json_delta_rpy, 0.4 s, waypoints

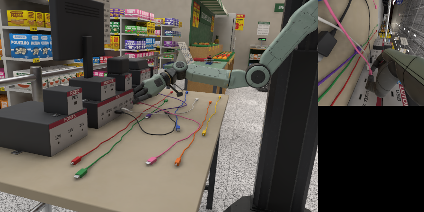R 237 -721 54, 6 -81 -59, 100 2 8, 3, tips 21 40 129, 24 70 132, 8 54 75, -14 52 66. Base. Camera 1298 -285 341, -93 -28 -25, -30 95 4

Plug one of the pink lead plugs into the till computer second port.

{"arm": {"position": {"x": -1.0, "y": -10.4, "z": -17.8}, "rotation": {"roll": 0.2, "pitch": -2.5, "yaw": -1.0}, "grip": 0.00, "thumb": {"thumb_x": 1.8, "thumb_y": 10.5, "thumb_z": -4.2}, "index": {"index_x": 2.0, "index_y": -11.7, "index_z": -6.1}, "middle": {"middle_x": 0.0, "middle_y": -0.7, "middle_z": 0.6}, "ring": {"ring_x": 0.0, "ring_y": 0.3, "ring_z": 0.2}}, "base": {"forward": -0.1, "left": 0.0, "turn_left": 0.0}}
